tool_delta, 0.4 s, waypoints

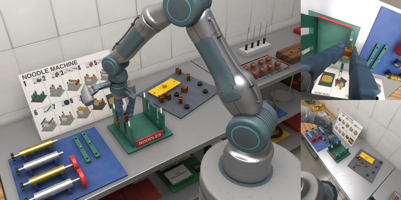R -152 785 1012, 0 100 0, -86 0 -51, 17. Base. Camera 928, -3 57 82, 100 5 0

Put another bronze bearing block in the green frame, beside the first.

R501500507499501500483 B500500500
